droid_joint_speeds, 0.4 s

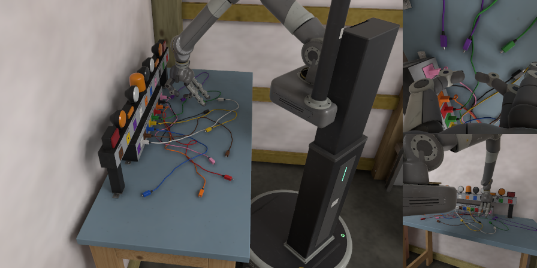R joints -4 54 35 97 140 -49 48, 593 279 910, 12 -3 -99, -84 -54 -9, 21, tips 0 -23 158, 30 125 157, 0 21 160, -30 125 157. Torso joints 860. Base. Camera -620 1119 1778, 63 -50 -60, -62 -78 0

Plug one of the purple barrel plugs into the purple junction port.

[0.56, 0.58, 0.49, -0.81, 0.43, -0.77, -0.04, 0.87, 0.000, 0.000, 0.000, 0.000, 0.000, 0.000, 0.000, 0.000, 0.000, 0.000, 0.000, 0.000, 0.000, 0.000, 0.000, 0.000]
